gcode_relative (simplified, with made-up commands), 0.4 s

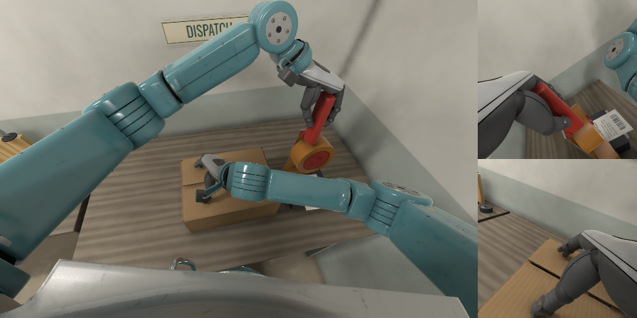R 365 133 131, -9 44 -89, 93 35 8, 96, tips 15 -10 123, 21 106 124, 4 107 125. L 451 -149 308, -17 -15 -97, -28 95 -9, 16, tips 15 -30 124, 24 -61 126, 6 -61 125. Base. Head 5 54. Camera 117 6 604, 58 5 -81, 8 -100 0

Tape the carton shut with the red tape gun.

T1 G91 G1 X0.0 Y0.0 Z0.0 A0.0 B0.0 C0.0 S86.7
T2 G91 G1 X-0.6 Y0.2 Z0.1 A0.0 B0.0 C0.0 S1.4
